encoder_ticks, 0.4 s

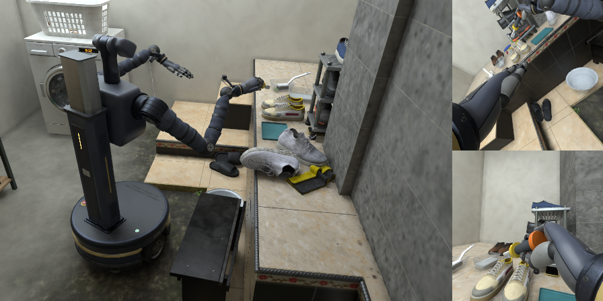R joints 35 29 0 102 -21 -52 68, 681 -458 897, 90 -19 -40, 19 -64 74, 11, tips 15 33 124, 24 64 126, 6 54 124, -10 43 56, -22 41 51. L joints 77 31 -53 81 95 -74 -26, 606 65 816, 6 -19 -98, -32 93 -20, 30, tips 56 -104 74, 27 -144 97, 4 -153 102, -18 -145 97, -40 -123 85. Torso joints 401. Base. Camera -975 -1167 1564, 75 40 -53, 50 -86 6
2450,2384,2050,3212,1812,1456,2826,11,15,33,124,24,64,126,6,54,124,-10,43,56,-22,41,51,2929,2396,1443,2975,3124,1208,1756,30,56,-104,74,27,-144,97,4,-153,102,-18,-145,97,-40,-123,85,401,0,0,2048

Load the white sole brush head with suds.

2450,2384,2051,3214,1812,1455,2825,0,22,64,109,19,33,111,6,52,123,-11,42,56,-22,41,51,2929,2397,1443,2977,3124,1209,1758,30,56,-104,74,27,-144,97,4,-154,102,-18,-145,97,-40,-122,85,401,-13,0,2048
